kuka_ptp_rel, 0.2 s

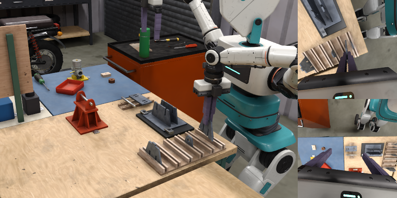R joints -11 138 36 85 -42 107 -157, 377 -341 1179, 0 0 -100, 0 100 0, 128. L joints 136 37 -119 120 -58 76 -27, 357 149 960, 0 0 -100, -99 10 0, 6. Torso joints 281. Camera 1067 1069 1583, -40 -81 -43, -90 43 4

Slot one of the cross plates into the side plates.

L: PTP_REL {A1 -1.48, A2 -2.39, A3 3.05, A4 -2.67, A5 0.93, A6 1.56, A7 -7.00}
L: GRIP(0.0)
